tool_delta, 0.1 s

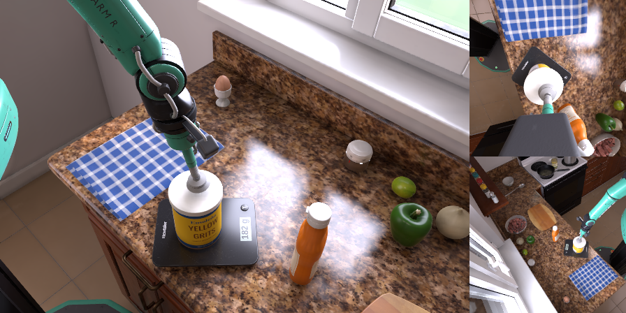R -55 592 470, 15 99 7, 73 -16 67, 40. Camera 769, 2 74 67, 100 -2 0

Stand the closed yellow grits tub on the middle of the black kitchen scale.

R501498456500500500500
